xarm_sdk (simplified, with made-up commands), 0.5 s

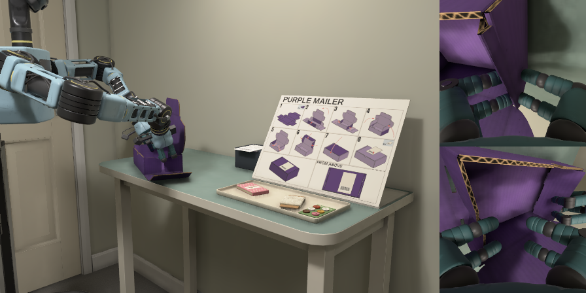R 486 -54 864, 13 68 -72, -28 72 63, 31, tips 19 -24 109, 19 23 109, -19 23 109, -19 -23 109. L 482 96 844, 48 -26 -84, 4 96 -28, 14, tips 19 17 113, 19 -13 110, -19 -7 110, -19 14 112. Base. Camera 345 -1423 1126, 24 95 -17, 97 -25 0
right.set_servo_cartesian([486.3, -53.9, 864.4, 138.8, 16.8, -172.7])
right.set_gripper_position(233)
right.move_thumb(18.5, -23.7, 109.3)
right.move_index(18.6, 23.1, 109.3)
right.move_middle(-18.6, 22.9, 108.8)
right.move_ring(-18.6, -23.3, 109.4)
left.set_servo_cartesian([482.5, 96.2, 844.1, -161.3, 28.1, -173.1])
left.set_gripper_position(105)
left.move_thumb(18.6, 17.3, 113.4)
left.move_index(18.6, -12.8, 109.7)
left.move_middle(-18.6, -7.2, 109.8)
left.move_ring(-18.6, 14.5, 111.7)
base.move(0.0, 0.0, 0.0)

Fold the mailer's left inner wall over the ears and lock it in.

right.set_servo_cartesian([485.1, -53.8, 859.0, 137.9, 16.0, -173.0])
right.set_gripper_position(243)
right.move_thumb(18.6, -24.2, 110.1)
right.move_index(18.6, 22.9, 109.5)
right.move_middle(-18.6, 22.6, 109.4)
right.move_ring(-18.6, -30.9, 112.9)
left.set_servo_cartesian([482.8, 102.3, 824.1, -158.0, 36.3, -173.6])
left.set_gripper_position(190)
left.move_thumb(18.6, 16.5, 114.4)
left.move_index(18.6, -25.6, 113.6)
left.move_middle(-18.6, -4.3, 109.9)
left.move_ring(-18.6, 18.2, 110.0)
base.move(-0.1, -0.1, 0.0)
